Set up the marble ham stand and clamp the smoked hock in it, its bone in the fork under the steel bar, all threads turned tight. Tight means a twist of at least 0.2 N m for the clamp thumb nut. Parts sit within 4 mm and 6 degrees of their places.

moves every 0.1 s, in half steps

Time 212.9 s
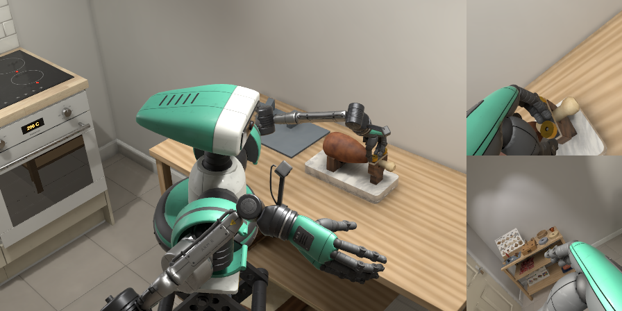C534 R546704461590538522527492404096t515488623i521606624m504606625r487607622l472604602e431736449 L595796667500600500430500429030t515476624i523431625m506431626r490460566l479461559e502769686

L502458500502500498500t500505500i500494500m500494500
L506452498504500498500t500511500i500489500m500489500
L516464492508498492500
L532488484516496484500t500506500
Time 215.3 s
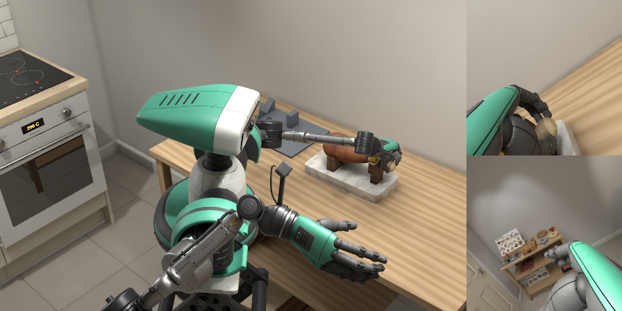C534 R547704461590538522527492404096t515488623i521606624m504606625r487607622l472604602e431736449 L608807665518597518434525429025t515472623i523432625m506431625r490460563l479461557e508778679

Lt505459480i497523492m500522490r500500497l501499497
Lt505460481r500500497
Lt505462482i498522492m499521491r500500497l500500498
Lt504465484i498520493m498519492r500500497l500500498
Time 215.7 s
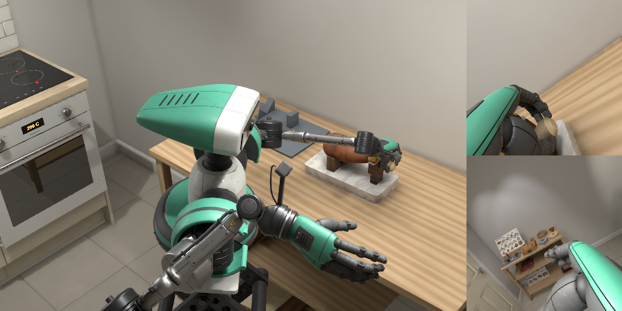C534 R547704461590538522527492404096t515488623i521606624m504606625r487607622l472604602e431736449 L608807665518597518435525429024t515472624i524432625m505432625r491460559l479460554e508778679

Lt503469488i498517495m499516494l500500498
L498498500504500496500t503471489i498515495m501515494r499499498l500499498
L498498498508500492500t503473490i498514496m501515495
L498500498514498488500t503474491i498513496m500514495l500499499
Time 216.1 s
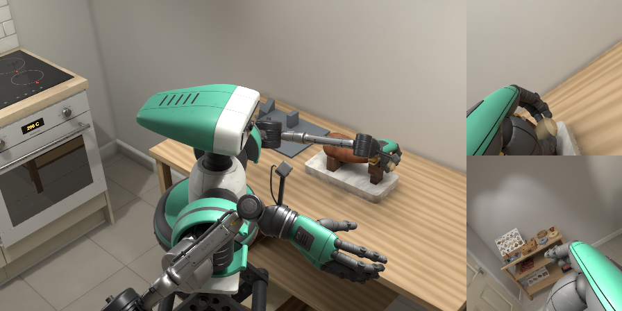C534 R547704461590538522527492404096t515488623i521606624m504606625r487607622l472604602e431736449 L608807665522595522436531430025t515472624i524432625m507431625r490459557l479459552e507778679

L498500498518498484500t502476492r500498499l500499499e494498504
L496500496518500484500
L498500496518500484500
L498500498514500486500t503474491i497514496m499515494
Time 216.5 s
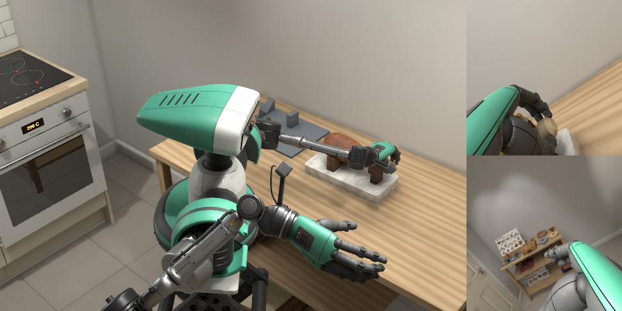C534 R547704461590538522527492404096t515488623i521606624m504606625r487607622l472604602e431736449 L608807664532588534441547434025t515472623i524432625m506431626r490458556l478459551e506778679

L498498498510500490500t503471489i497516495m499517493
Lt504470489
Lt504469488i498517495
L500498500502500500500
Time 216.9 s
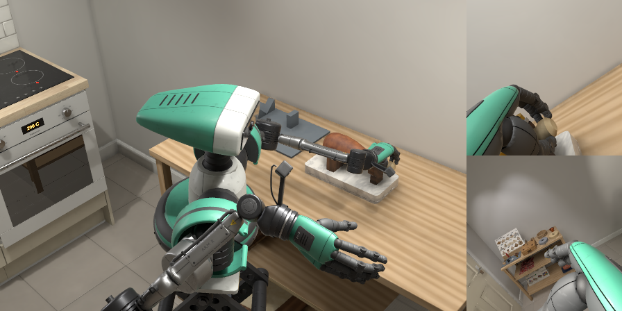C534 R547704461590538522527492404096t515488623i521606624m504606625r487607622l472604602e431736449 L608807664535586536442550436025t515472624i524433625m505432625r490458556l478459551e506779679

Lt504470488i498516495
Lt504471489
hold
Lt503479493i498511497m501512495
Lt501493498i499504499m500504499
Lt500501500i500499500m500499500
Li500499500
Lt500501500i500498500m500498500
